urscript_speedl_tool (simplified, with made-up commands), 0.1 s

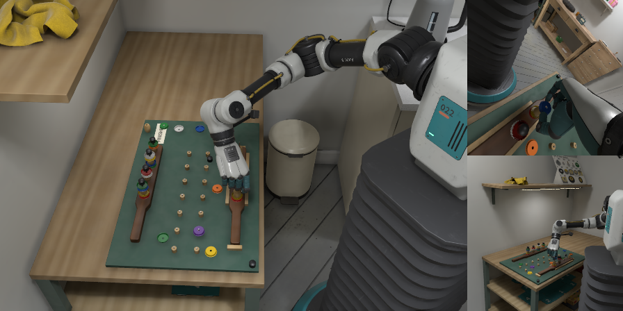R 15 965 837, 1 100 0, 40 0 -91, 15, tips 17 26 107, 17 67 108, 7 45 64, -10 41 58, -21 41 53. Base. Camera 1048, 0 71 70, 100 0 0

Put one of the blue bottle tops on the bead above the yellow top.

speedl(in_tool([-0.005, 0.009, 0.010, 0.00, 0.00, 0.00]), a=5)
rq_move(255)
set_thumb([0.000, 0.000, 0.000])
set_index([0.000, 0.000, 0.000])
set_middle([0.000, 0.000, 0.000])
set_ring([0.000, 0.000, 0.000])
set_little([0.000, 0.000, 0.000])
set_base([0.000, 0.000, 0.00])
